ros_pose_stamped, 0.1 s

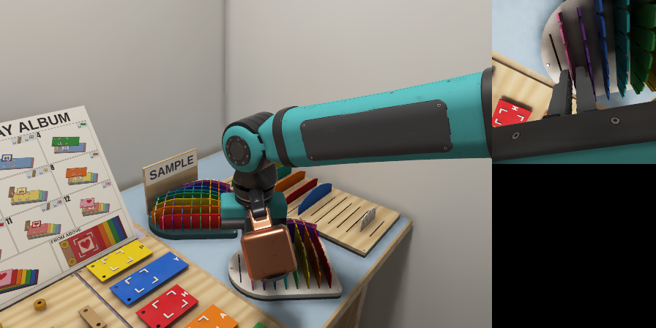R 423 410 40, 1 -1 -100, 4 -100 1, 7. Base. Camera -108 450 482, 90 -4 -44, -3 -100 3
pose: {position: {x: 0.4233, y: 0.4096, z: 0.0403}, orientation: {x: 1.000, y: 0.021, z: 0.005, w: 0.003}}
gripper: {position: 0.0070}
base: {forward: 0.0000, left: 0.0000, turn_left: 0.000}

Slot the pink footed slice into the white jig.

pose: {position: {x: 0.4230, y: 0.4099, z: 0.0400}, orientation: {x: 1.000, y: 0.021, z: 0.006, w: 0.001}}
gripper: {position: 0.0121}
base: {forward: 0.0001, left: 0.0001, turn_left: 0.000}
